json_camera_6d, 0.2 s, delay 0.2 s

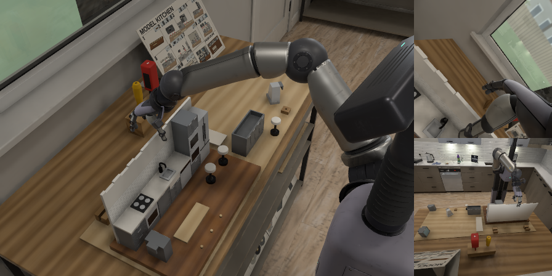R -156 -16 1068, 5 72 69, -88 -30 37, 81, tips 13 -9 103, 20 88 104, 5 88 106, -9 34 60. Base. Camera 993, -4 -72 -69
{"arm": {"position": [-0.156, -0.016, 1.068], "rotation": [-0.477, 0.625, -0.618, -0.877, -0.301, 0.373], "gripper": 0.081, "thumb": [0.013, -0.009, 0.103], "index": [0.020, 0.088, 0.104], "middle": [0.005, 0.088, 0.106], "ring": [-0.009, 0.034, 0.060]}, "base": [0.000, 0.000, 0.000]}

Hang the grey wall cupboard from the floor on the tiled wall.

{"arm": {"position": [-0.156, -0.012, 1.064], "rotation": [-0.446, 0.635, -0.631, -0.894, -0.278, 0.352], "gripper": 0.069, "thumb": [0.013, 0.001, 0.105], "index": [0.020, 0.080, 0.106], "middle": [0.005, 0.080, 0.105], "ring": [-0.009, 0.034, 0.056]}, "base": [0.000, 0.000, 0.000]}
